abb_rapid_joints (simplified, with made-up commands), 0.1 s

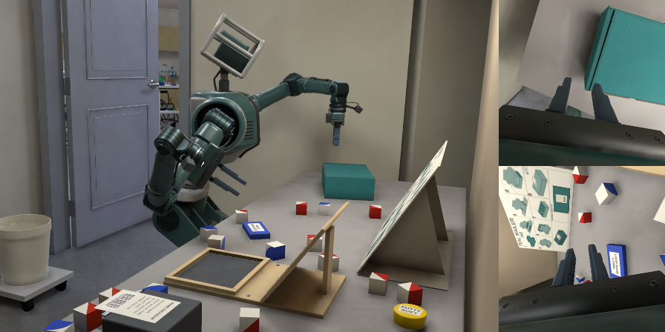R joints -33 34 98 107 -85 98 -142, 176 -613 912, 85 3 -53, -50 -23 -83, 22. L joints 119 41 -108 100 112 -88 57, 453 182 923, 0 0 -100, 2 -100 0, 34. Torso joints 244. Base. Camera 351 -1867 1218, -12 97 -19, 99 12 3
T_ROB_R: MoveAbsJ [-33.0,34.1,98.0,107.2,-85.2,97.8,-141.8], v10, fine, tool0;
T_ROB_R: g_MoveTo 22.0;
T_ROB_L: MoveAbsJ [119.1,41.2,-108.1,100.4,111.7,-87.9,56.7], v10, fine, tool0;
T_ROB_L: g_MoveTo 34.1;
Set_torso [244.4];
Set_base [0.0,0.0,0.0];

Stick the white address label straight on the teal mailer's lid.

T_ROB_R: MoveAbsJ [-34.4,37.5,100.5,96.3,-87.7,96.2,-143.8], v500, fine, tool0;
Set_base [-0.1,-0.2,0.0];
